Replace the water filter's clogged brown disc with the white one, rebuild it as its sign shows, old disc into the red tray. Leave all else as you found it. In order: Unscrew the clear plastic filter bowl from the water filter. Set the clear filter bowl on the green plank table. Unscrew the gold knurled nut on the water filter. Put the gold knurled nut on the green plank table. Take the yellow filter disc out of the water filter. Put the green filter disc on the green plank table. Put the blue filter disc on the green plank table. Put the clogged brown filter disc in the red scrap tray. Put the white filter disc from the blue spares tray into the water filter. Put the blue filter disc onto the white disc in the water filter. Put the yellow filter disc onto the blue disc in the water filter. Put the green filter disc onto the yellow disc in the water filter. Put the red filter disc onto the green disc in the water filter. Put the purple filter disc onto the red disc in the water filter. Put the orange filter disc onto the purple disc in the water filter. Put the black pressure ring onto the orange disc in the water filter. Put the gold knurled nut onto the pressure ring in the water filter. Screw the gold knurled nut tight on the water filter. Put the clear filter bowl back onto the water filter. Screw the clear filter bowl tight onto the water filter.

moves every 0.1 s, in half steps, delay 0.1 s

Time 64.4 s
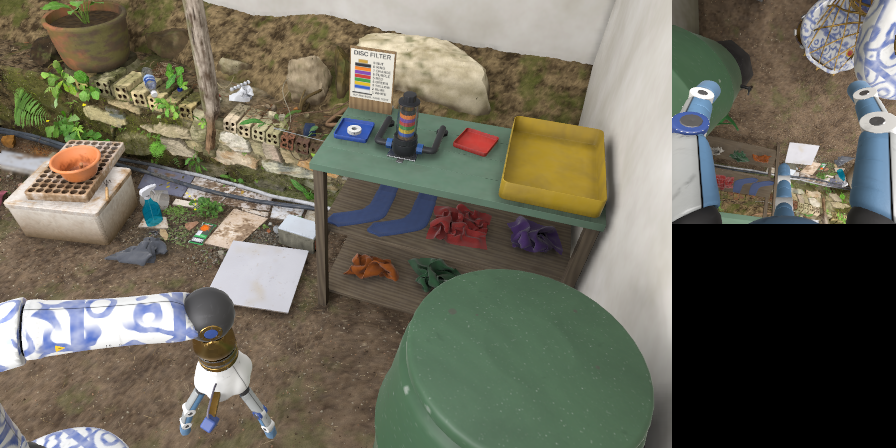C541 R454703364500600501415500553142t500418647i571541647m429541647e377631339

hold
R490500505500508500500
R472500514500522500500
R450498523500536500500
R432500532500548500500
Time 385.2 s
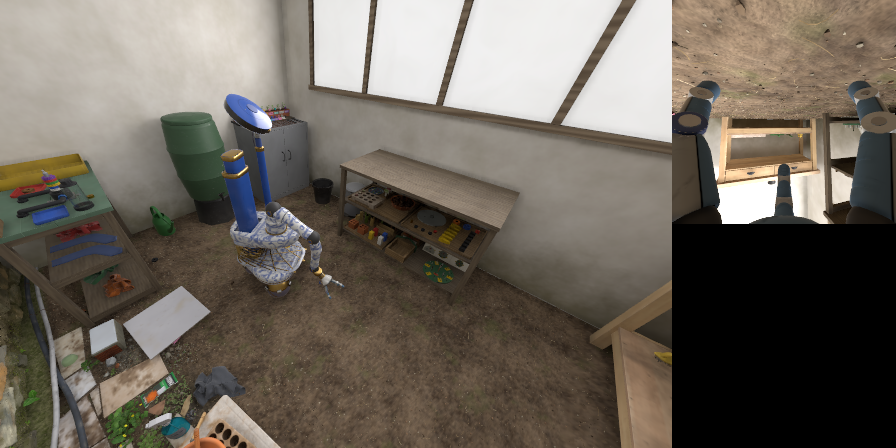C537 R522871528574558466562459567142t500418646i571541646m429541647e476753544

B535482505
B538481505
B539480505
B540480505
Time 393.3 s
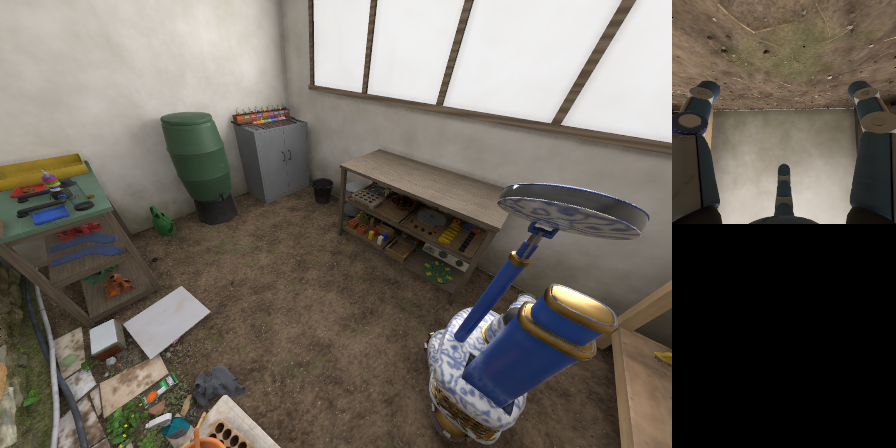C537 R809871467562558552467459585142t500418646i571541646m429541647e775753433

B526453568
B523457563
B521460557
B519465551
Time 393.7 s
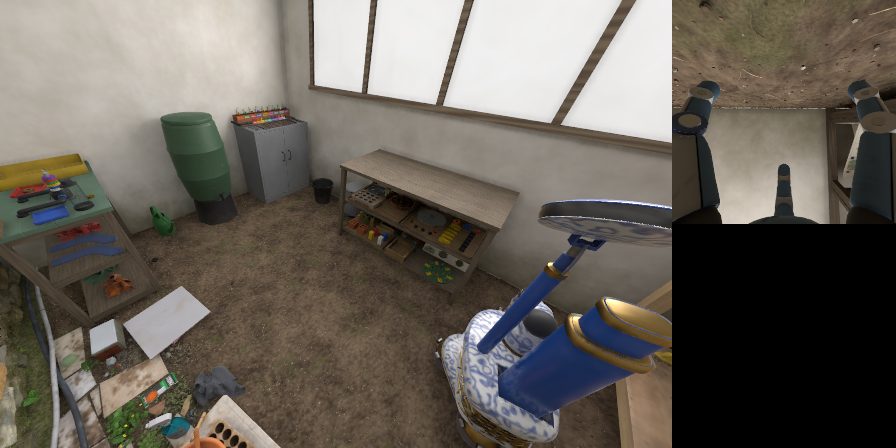C537 R810871483551558563451459577142t500418646i571541646m429541647e783753443

B516469544
B513475536
B510480528
B507485521
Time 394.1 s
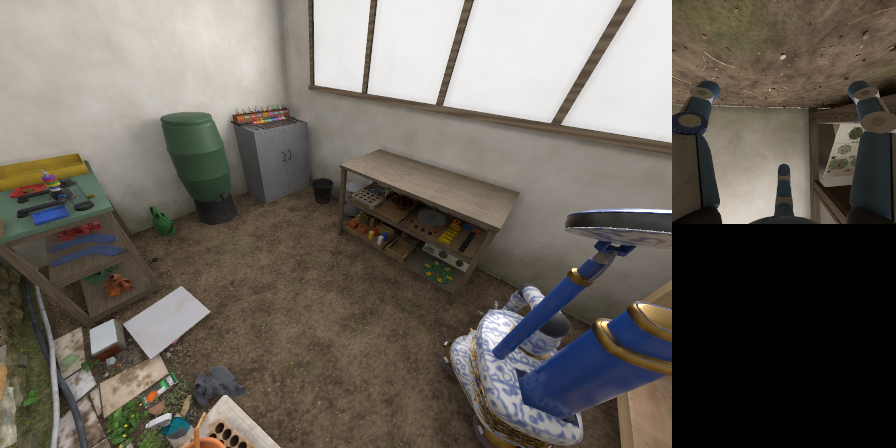C537 R810871492543558569442459571142t500418646i571541646m429541647e787753449

B504491512
hold
hold
hold
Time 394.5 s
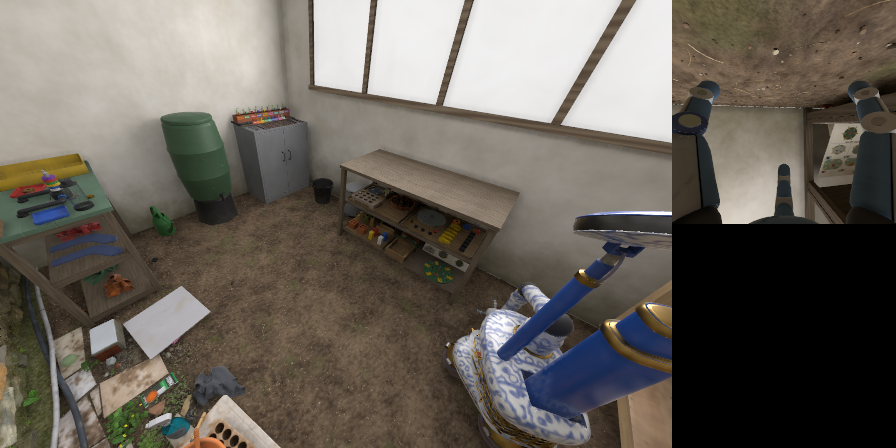C537 R809871494542558570441459570142t500418646i571541646m429541647e788753450

B502499499
B508497495
B515494488
B522492482
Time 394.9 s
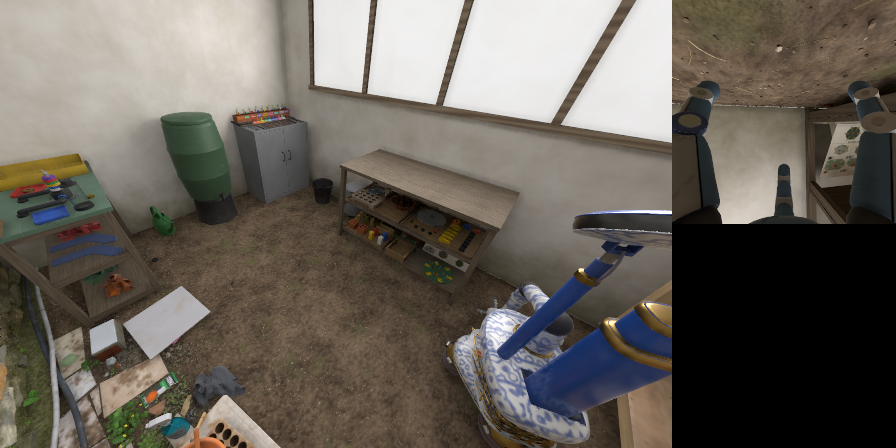C537 R814871495543558569442459571142t500418646i571541646m429541647e791753452

B528489477
B533487473
B538485469
B542484466
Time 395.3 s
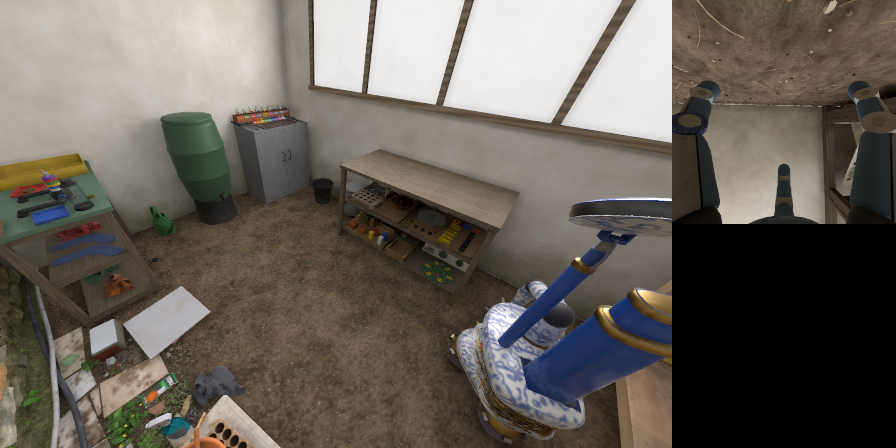C537 R833871501549558565448459575142t500418646i571541646m429541647e808753460

B545482463
B547481461
B549481460
B548481461
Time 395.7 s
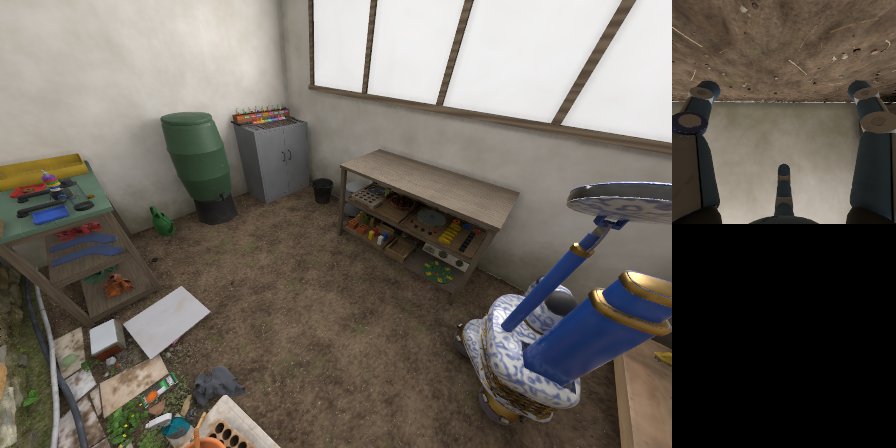C537 R863871506556558559457459581142t500418646i571541646m429541647e832753468

B548481461
B546482462
B543483465
B539485468
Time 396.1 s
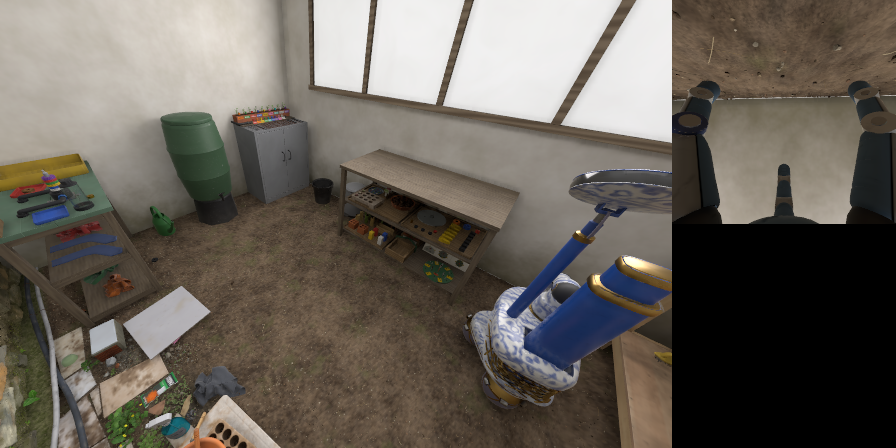C537 R892871508562558552466459585142t500418646i571541646m429541647e857753474

B534487472
B529489476
B523491481
B517493486
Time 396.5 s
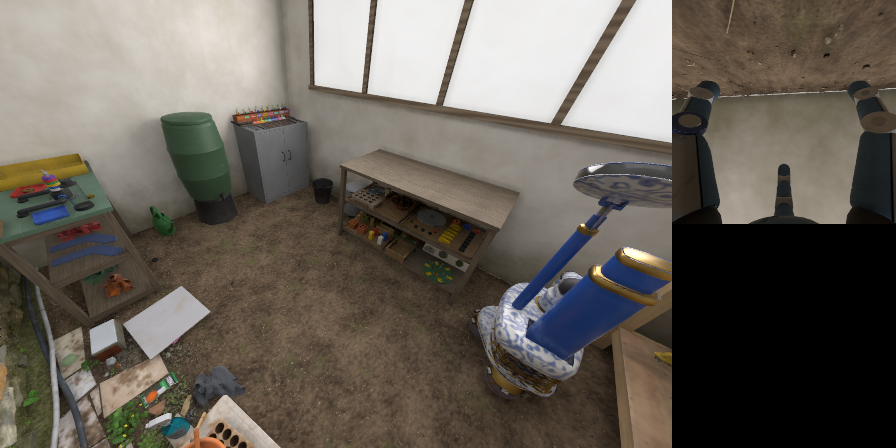C537 R911871508566558548473459587142t500418646i571541646m429541647e874753476

B510496492
hold
hold
R494482496497508512500
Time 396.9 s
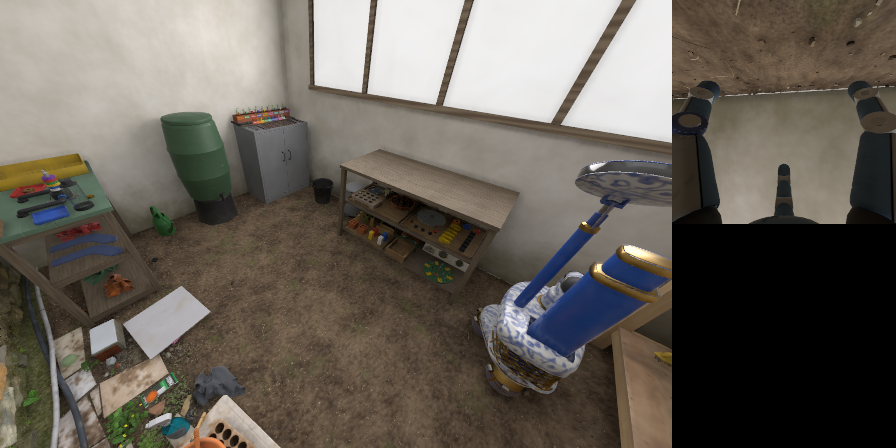C537 R914871507567558547474459588142t500418646i571541646m429541647e877753476

R488464493493516522500
R485456491494520526500
R483456491494520528500
R483456491492520529500
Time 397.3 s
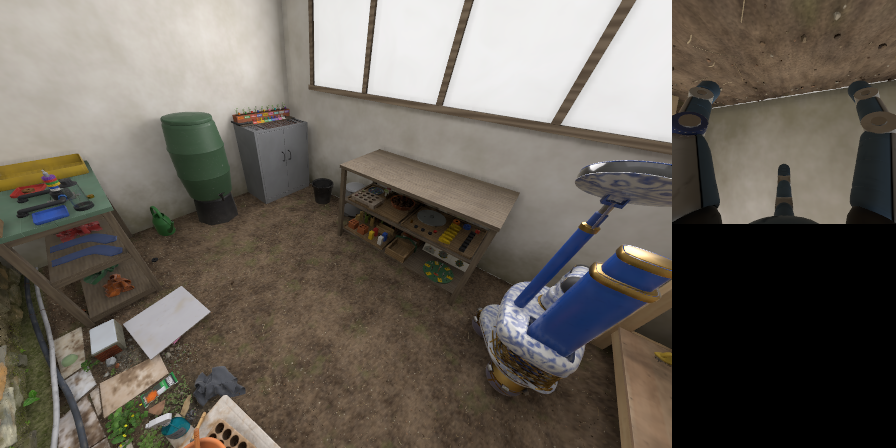C537 R911863505560572535493460592142t500418646i571541646m429541647e882737478

R483456491492520529500
R485456489494520528500
R485456489494520528500e512424493
R483456491492520529500e504424496
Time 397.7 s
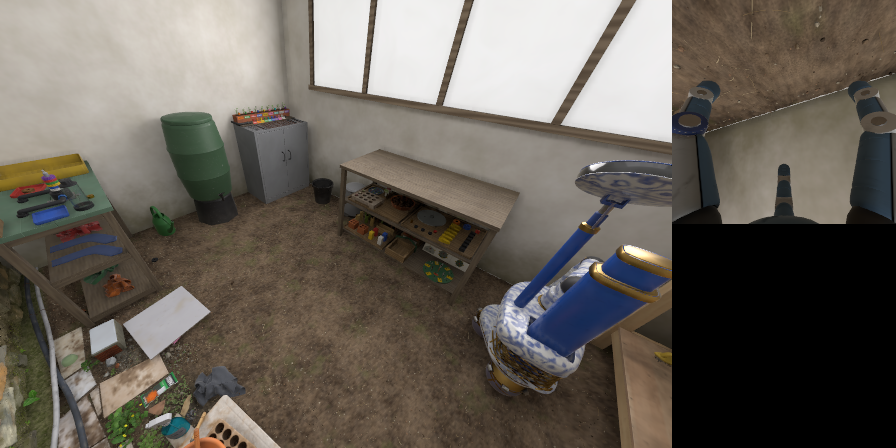C537 R907854503548584523515466593142t500418646i571541646m429541647e885720478

R483456491492520529500
R483456491492520531500
R485456491492520531500
R485456489492522529500
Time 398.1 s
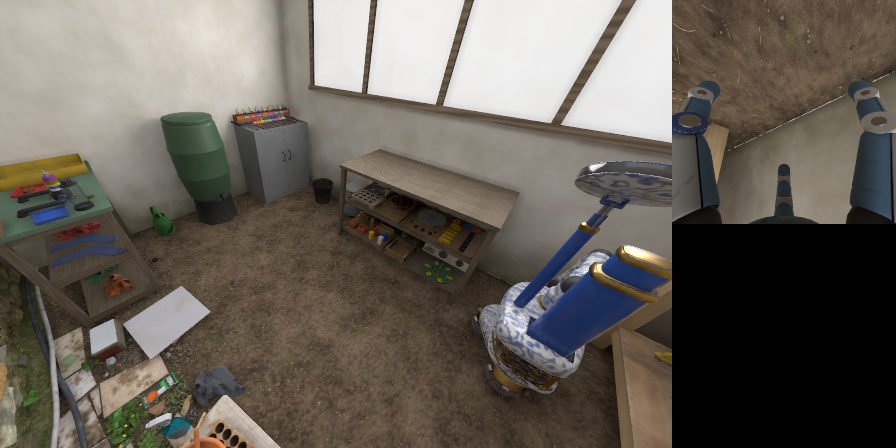C537 R903845500532594512535476591142t500418646i571541646m429541647e883705479

R485456489492522529500
R483458491492520529500
R483458491492520529500
R485456491494520528500
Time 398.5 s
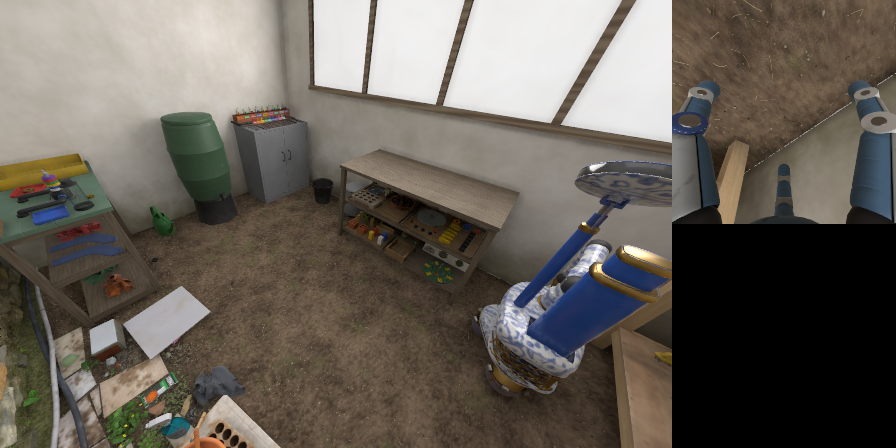C537 R899836498513599504552490585142t500418646i571541646m429541647e874695486

R486458493494520528500
R480478503493526522500
R475500514495530516500
R473510518497532514500e474524532
